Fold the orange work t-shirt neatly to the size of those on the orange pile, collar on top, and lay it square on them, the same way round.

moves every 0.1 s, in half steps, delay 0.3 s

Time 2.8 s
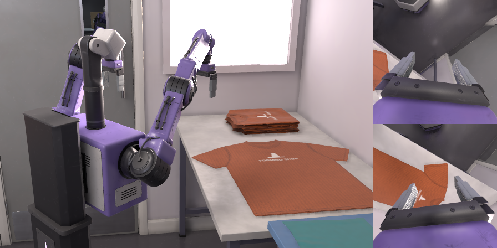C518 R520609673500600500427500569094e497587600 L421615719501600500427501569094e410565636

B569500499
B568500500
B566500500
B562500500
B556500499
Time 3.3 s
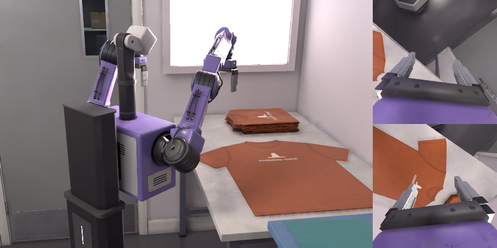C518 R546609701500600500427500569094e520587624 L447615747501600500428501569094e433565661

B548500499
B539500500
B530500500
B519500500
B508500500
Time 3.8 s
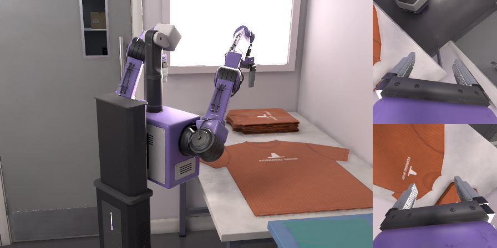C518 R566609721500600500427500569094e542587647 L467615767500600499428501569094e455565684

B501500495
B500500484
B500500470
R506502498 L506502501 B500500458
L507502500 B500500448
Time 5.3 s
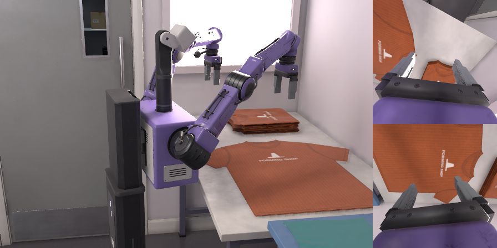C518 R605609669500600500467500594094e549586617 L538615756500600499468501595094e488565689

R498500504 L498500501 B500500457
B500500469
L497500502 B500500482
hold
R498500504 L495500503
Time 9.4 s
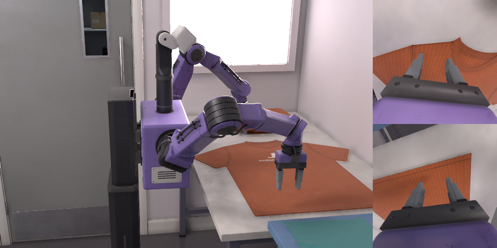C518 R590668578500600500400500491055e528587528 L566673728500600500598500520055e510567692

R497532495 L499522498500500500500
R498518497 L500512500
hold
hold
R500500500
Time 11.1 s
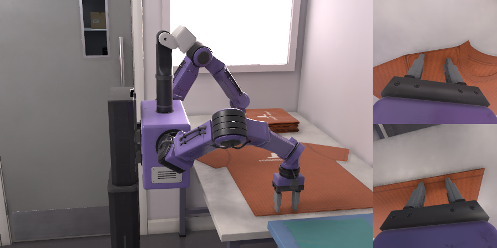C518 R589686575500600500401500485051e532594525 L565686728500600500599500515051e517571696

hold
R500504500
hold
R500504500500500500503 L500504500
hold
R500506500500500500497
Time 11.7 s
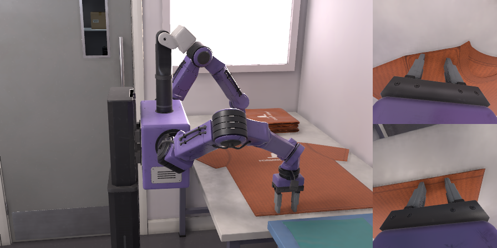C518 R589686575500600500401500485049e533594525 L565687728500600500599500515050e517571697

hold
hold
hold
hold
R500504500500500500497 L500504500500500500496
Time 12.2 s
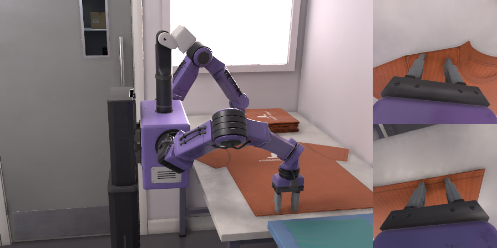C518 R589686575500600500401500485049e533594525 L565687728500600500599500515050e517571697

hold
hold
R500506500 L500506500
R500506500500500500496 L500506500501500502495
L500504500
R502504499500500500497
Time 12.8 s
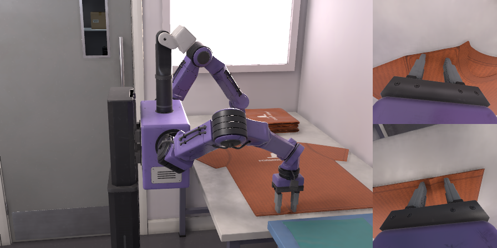C518 R589686575500600500401500485046e533594525 L565687728501600500599499515046e517571697

hold
R502506499500500500497 L500506500500500500495
hold
R500504500 L500504500
hold
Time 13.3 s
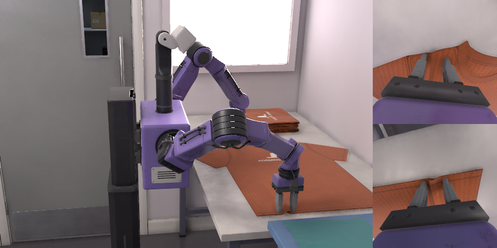C518 R589686575501600500401501485037e533594525 L565687728500600500599500515037e517571696

R500506500501500502495 L500506500500500503495
hold
L500504500
R500504500 L500504500500500500500
R500504500498500501496 L500506500500500500496
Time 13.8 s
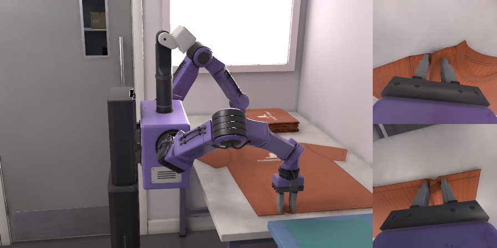C518 R589686575500600500401500485032e533594525 L565687728500600500599500515032e517571697

hold
R502506499500500500497 L500504500500500500497
hold
R502504499500500500497 L500506500500500500497
hold
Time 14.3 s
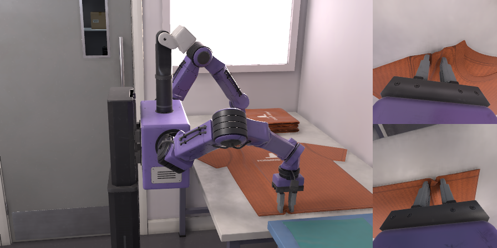C518 R589686575500600500401500485029e533594526 L565687728500600500599500515029e517571697

hold
R500506500
R500506500500500500495 L500504500501500502495
hold
hold
R500504500 L500506500
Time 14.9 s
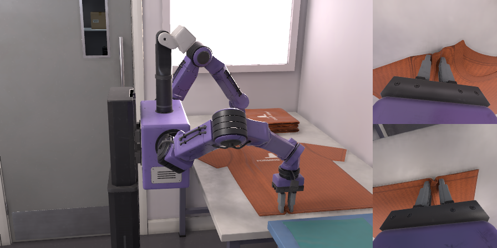C518 R589686575500600500401500485023e533594526 L565687728501600500599499515023e517571697

R500504500500500500495 L500506500500500500495
hold
R500506500
hold
R500506500498502501495 L500504500500500503495
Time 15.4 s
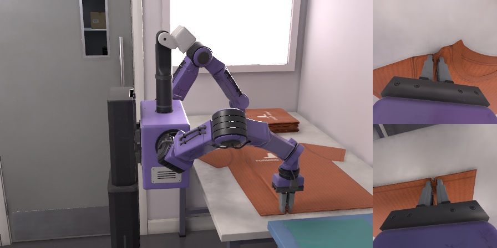C518 R589686575500600500401500485014e533594526 L565687728500600500599500515015e517571697

hold
L501506502
R502504499501500502500 L500506500500500500500
R502504499501500502497 L500506500500500500497
R500506500
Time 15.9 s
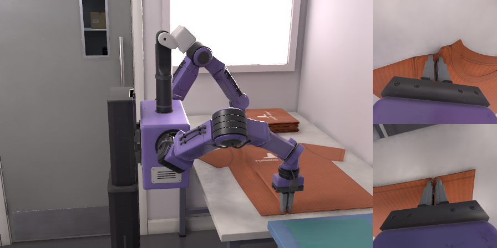C518 R589686575501600500401501485010e533593526 L565686728500600500599500515011e517571697

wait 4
R500504500
hold
hold
R500506500
L500504500
hold
L501506502
hold
hold
R500504500
hold
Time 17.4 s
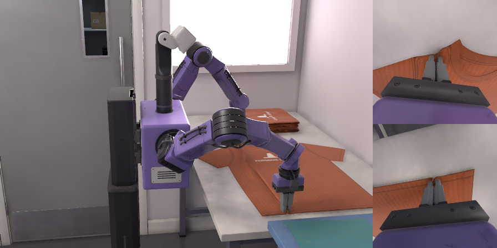C518 R589686575500600500401500485006e533594526 L565687728500600500599500515008e517571697

R500506500
hold
hold
hold
hold
R500504500
hold
R500506500
hold
hold
hold
hold
hold
R500504500
hold
R500506500
hold
hold
hold
hold
hold
R500504500
hold
R500506500
hold
hold
hold
hold
hold
hold
R500504500
hold
R500506500
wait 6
R500504500
hold
hold
hold
R500498500 L500498500
R500490500 L498490501
R500478497 L500478503
R500466497 L500466503
R499454498 L498454501
R499448498 L500446500
R500444500 L500442500
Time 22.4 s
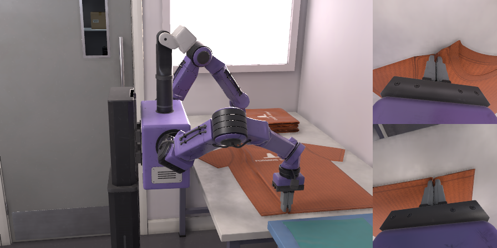C518 R589685575500600500401500485006e532593526 L565685728500600500599500515007e516570697

R500442500 L500442500
R500440500 L498442501
R499440498e482488498 L498442501e472490481
R499440498500498500500 L500442503
R500442497 L501442502
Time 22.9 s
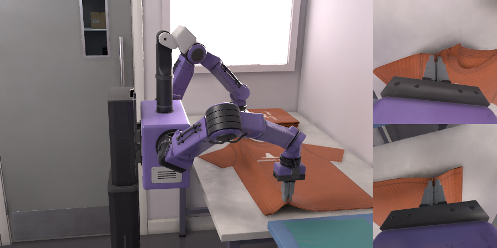C518 R589675575500600500401500485006e528590526 L565675729500600500599500515007e509567694

R502442499 L501440502
R502442499 L498442501e478494479
R500442500 L498442501e487500465
R499442498e490494500 L500442500e495504452
R499446498e494504492 L500446500e500506451
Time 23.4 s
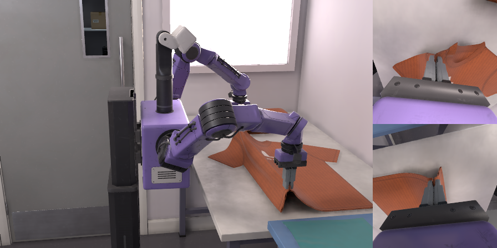C518 R589662574500600500401500485006e524587526 L565662729500600500599500515007e503565691

R499452498e501512487 L500452500e503506459
R500462500e504514488 L500462500e503506469
R500472500e504512492 L500472500e502504479
R500484500
L501492502
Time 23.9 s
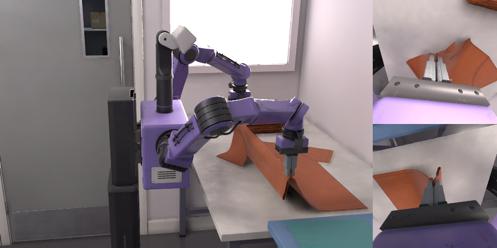C518 R589651574500600500401500485006e522586525 L565651729500600500599500515007e502565683

hold
hold
hold
hold
hold
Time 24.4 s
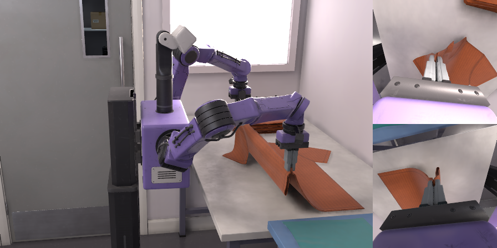C518 R589647574500600500401500485006e522587524 L565647729500600500599500515007e502566680

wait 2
R500496500 L498496501
R500488500e500490500 L498488501e498490497
R500476500e500478500 L498478501e499478496
R500464500e500464500 L500466500e500464497
R499454498e500454500 L500454500e499454498
R499444498e498446501 L500444500e497448500
R500436500e498442501 L500436500e494444499
R500436500e500442503 L498436501e496444498
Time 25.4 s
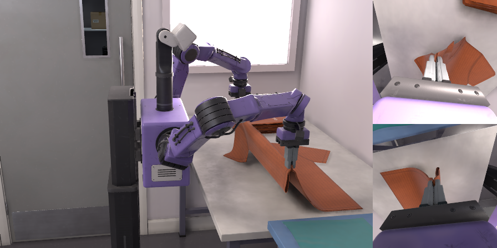C518 R589644574500600500401500485006e522585524 L565644729500600500599500515007e502563680

R500440500e501444502 L498440501e497444500
R500444500e500444500 L498444501e499446498
R500444500e500444500 L500444500e499446498
R500446500e500446500 L500446500e499446498
R499446498e500446500 L500444500e499446498
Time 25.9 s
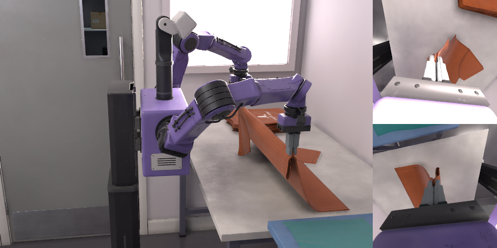C518 R589633574500600500401500485006e522573524 L565633729500600500599500515007e502552680

R499448498e500446500 L500446500e500446500
R499446498e500446500 L500446500e499446498
R500446500e500446500 L500448500e500446500
R500444500e500446500 L500446500e499446498
R500446500e500446500 L498446501e500446500
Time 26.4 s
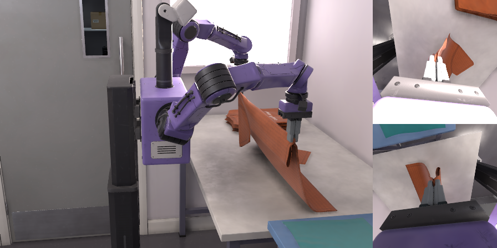C518 R589622574500600500401500485006e522562524 L565622729500600500599500515007e501541680

R500446500e500446500 L498446501e499446498
R500446500e500446500 L498446501e499446498
R500446500e500446500 L500446500e499446498
R500446500e500446500 L500446500e500446500
R500446500e500446500 L500446500e500446500
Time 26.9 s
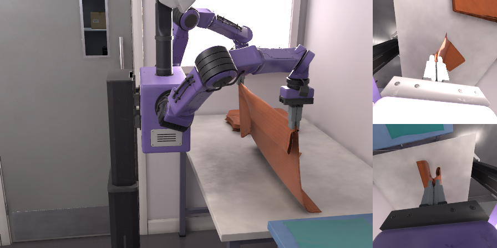C518 R589609574500600500401500485006e522551524 L565609729500600500599500515007e501530680

R500446500e500446500 L500446500e500446500
R499446498e500446500 L500446500e500446500
R499446498e500446500 L500446500e499446498
R497448500e500448500 L498448501e500446500
R498454501e502450499 L498454501e502448499
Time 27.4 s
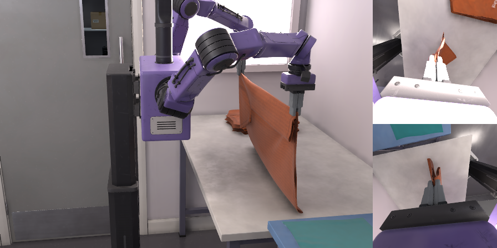C518 R589598574500600500401500485006e522540524 L565598729500600500599500515007e501519680

R500466500e503458498 L498466501e504454499
R500478500e503472498 L500478500e504470499
Le502486499
hold
hold
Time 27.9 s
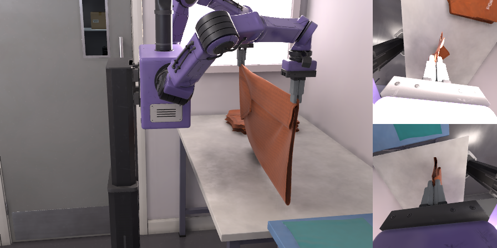C518 R589589574500600500401500485006e522529524 L565589729500600500599500515007e502508680

hold
hold
hold
hold
hold
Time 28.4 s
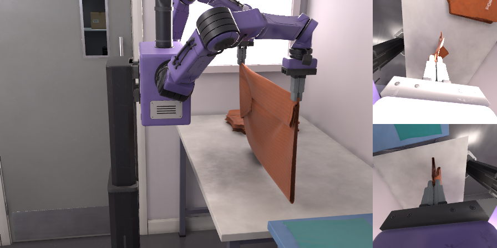C518 R589587574500600500401500485006e522528524 L565587729500600500599500515007e502506680

hold
hold
hold
hold
hold
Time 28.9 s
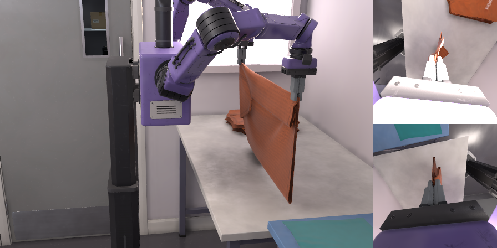C518 R589587574500600500401500485006e522528524 L565587729500600500599500515007e502506680

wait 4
R496494498498500501500 L497494502
R493490497498502504500e500502497 L496490501501498502500
R489480495497502507500e503502498 L491480501501498504500e500500490
R486474498499500508500e504502499 L487474499500500510500e502502489
R483466497498500511500e504500502 L484466499499500513500e501502492
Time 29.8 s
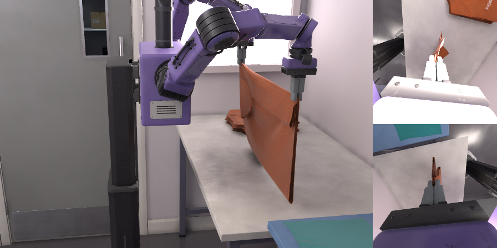C518 R589587574500600500401500485006e522528524 L565587729500600500599500515007e502506680

R483462497496500512500e507502503 L482462498498500514500e501502494
R482458498498500514500e510502503 L482458498498500514500e500500497
R482456498498500514500e509500506 L480456499498500514500
R480456497496500515500e504490512 L479456498499500516500
R480456497496500515500 L479456498499500516500
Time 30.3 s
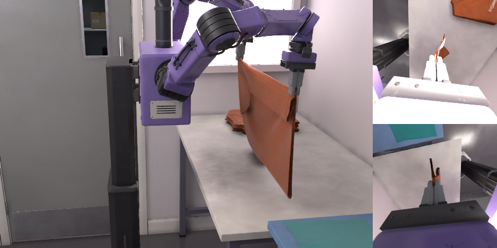C518 R587583574495600499401495485006e523528524 L563583729495600500599505515007e502506679

R479456498496500515500 L480456497497500517500e502500503
R479456498499500516500 L480456499496500515500e503500505
R479456498499500516500 L480456499496500515500
R480456497499500516500 L480458499499500516500
R482456498496500515500 L480456497499500516500
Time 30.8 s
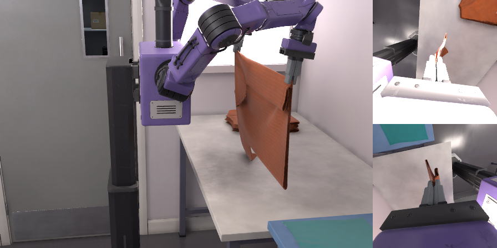C518 R583573573484599497403483485006e523526526 L559573728484599498597517515007e501506679

R482458498496500515500 L480456497499500516500
R482460498496500512500 L482460498498500514500
R484462499498500511500 L483464500496500512500
R486470498498500511500 L487472499498500511500
R490478497 L490478500
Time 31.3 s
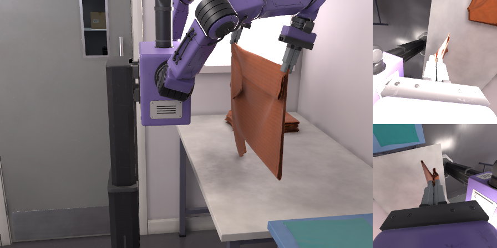C518 R579565573474596496405474486006e522520532 L555565728474597496595526515007e501506680

R494488499
R499494498 L497494500500500503500
hold
hold
hold
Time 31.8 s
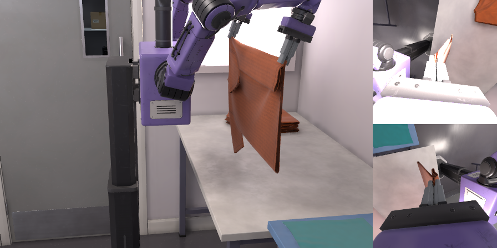C518 R576558572467594494407466486006e520516537 L552558728467594495593533514007e501505682

hold
hold
hold
hold
hold
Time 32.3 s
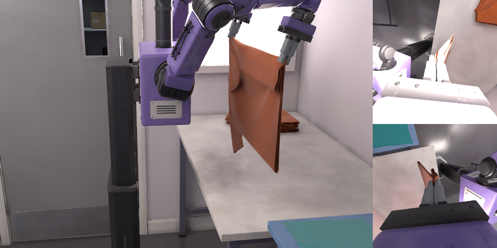C518 R576558572467594494407466486006e520516538 L552558728466594495593534514007e501505682

hold
hold
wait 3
R503500500 L506500501
R507502503 L511500502499500498500
R515504504 L517504503
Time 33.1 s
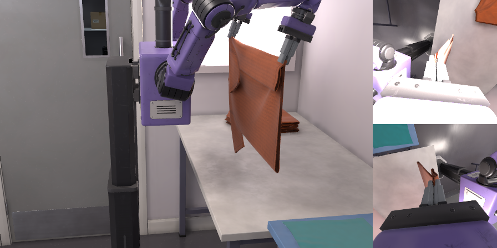C518 R576558572467594494407466486006e520516538 L552558727466594495593534514007e501505682

R523506505 L522506504500500497500
R531510505500500497500 L528510505501500494500
R533514506501500494500 L533514506e522506504
R537520503501500492500 L538520505501500494500e527508503
R540524504501500492500 L541524506503500493500e530510504
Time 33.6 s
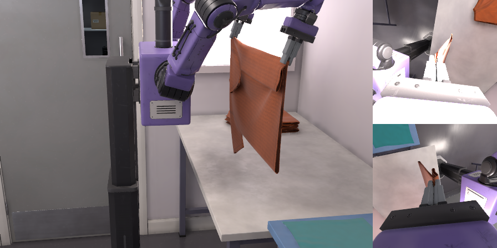C518 R579559573467594494407466486006e522516539 L555559728467594494593533514007e503506684

R543530506501500492500 L543532506501500492500e528510505
R546536507501500492500 L547536508503500490500
R547542508501500492500e536530492 L549542510502500489500
R547546508502500489500 L549544510502500489500
R547546508502500489500 L546546509502500489500
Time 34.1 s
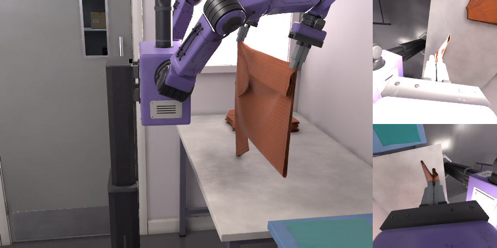C518 R587563574471596495405471486006e527518539 L563563729472596495595529514007e508507685

R546546507502500489500 L546546507503500490500
R546548507502500489500 L545546508503500490500
R545548508502500489500 L545548508503500490500
R545548508502500489500 L545548508502500489500
R545548508502500489500 L545548508502502489500
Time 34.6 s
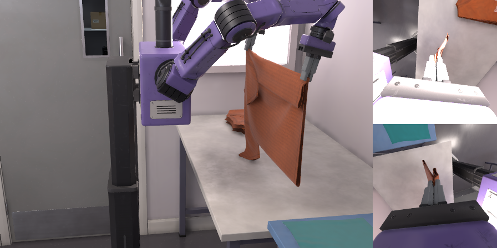C518 R596572576477597496404477486006e535524538 L572572731478597496596523515007e514510687

R545548505502500489500 L545548508502502489500e531520503
R545548505502500489500 L545548508502500489500
R545548508502500489500 L545548508503500490500
R545548508500500490500 L545548508503500490500
R545548508500500490500 L545548508502500489500
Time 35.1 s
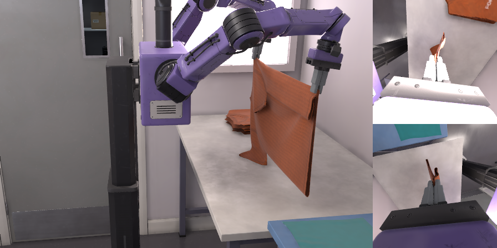C518 R605582577484599497402484485006e540529538 L581582732484599497598516515007e520513689

R545548508502500489500 L545548508502500489500
R545548508502500489500e525530504 L545548508502500489500
R545548508502500489500 L545548508502500489500
R546548507502500489500 L545546508502500489500
R546548507502500489500 L545546508503500490500
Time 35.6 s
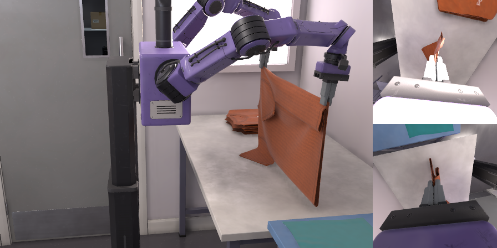C518 R614592579490600498402490485006e546534540 L591592734491600498598509515007e527518690

R547546508502500489500 L545548508503500490500
R545546508502500489500 L546548509502500489500e532530507
R545546508502500489500 L545548508500500490500
R546546507500500490500 L546546507502500489500
R546548507500500490500 L546546507503500490500
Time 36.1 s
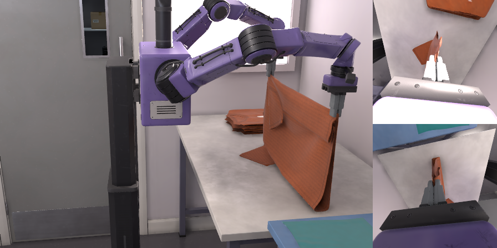C518 R625603580498600500401498485006e551540542 L601603735498600500599502515007e533523693

R547546508502500489500 L547546508502500489500
R546546509502500489500 L546546509502500489500
R545544508502500489500 L543546509502500489500
R542542507501500492500 L541542506501500492500
R539538507501500492500 L538538505501500492500
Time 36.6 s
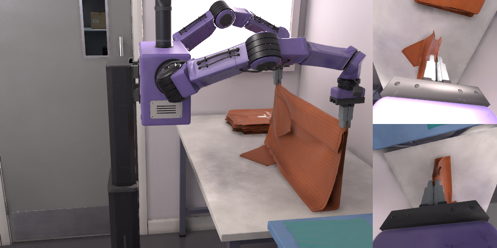C518 R633612582504600500401504485006e556545546 L610612737505600501599495515007e539530695

R535534505501500492500 L535534505501500492500
R531530505501500492500 L531530505
R527526503 L526526506503500493500
R522522504501500494500 L521522505
R517516503501500494500 L517518503501500494500
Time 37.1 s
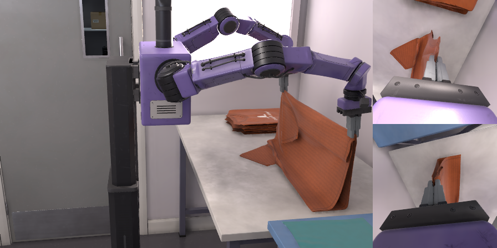C518 R643621583510599502402510485006e560551551 L619621738511599502598489515006e543537699

R514514502 L514512502
L508508501
hold
hold
hold
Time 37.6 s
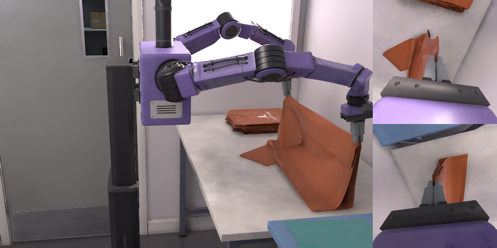C518 R647625584514599502402514485006e562554553 L623625739514599502598486515006e546541700

hold
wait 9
R496502498499500498500e498504490 L496500501502502499500
R493506497499500496500 L493504500
R488510496 L487508499500500497500
R486510498501500494500 L483510497500500497500e496490483
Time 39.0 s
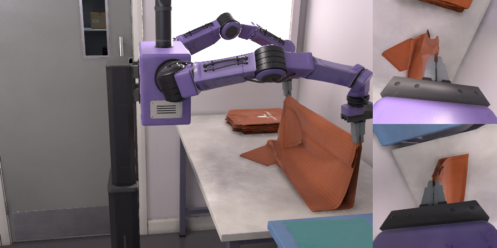C518 R647626584514599502402514485006e562555554 L623626739515599502598485515006e546542701

R480514497 L480514497502500496500
R478516496501500494500 L476518497502500496500
R472522495 L473522497501500494500
R469524495501500494500 L469524495501500494500
R467526494501500494500 L465526495501500494500
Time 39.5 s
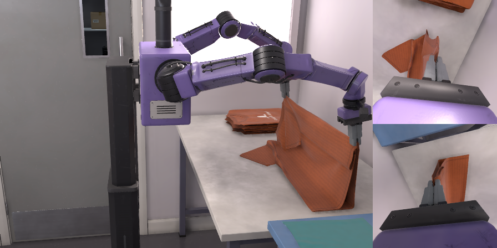C518 R645628584517599502403517485006e561554550 L621628739517599503598483514006e545540699

R462530495501500494500 L462528495503500493500
R459532494503500493500 L459530494503500493500
R458532493501500492500 L458532493501500492500
R457532491501500492500 L457534494501500492495
R458532493500500493500 L458534496
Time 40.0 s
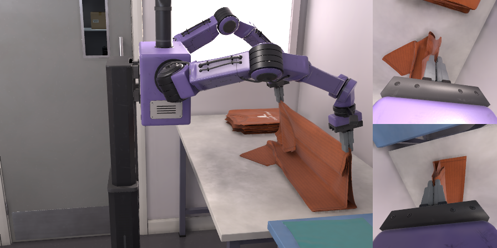C518 R638634583521598503403521485006e558552543 L614634738521598504597479514006e543537696

R458534493501500494500 L458534496501500494500
R459534494503500493500e482500471 L459532494503500493500
R458534493503500493500e481504469 L458534493501500492500e489484515
R458532493501500492500e482504471 L458532493501500492500
R458532493501500492500 L457532494501500492500
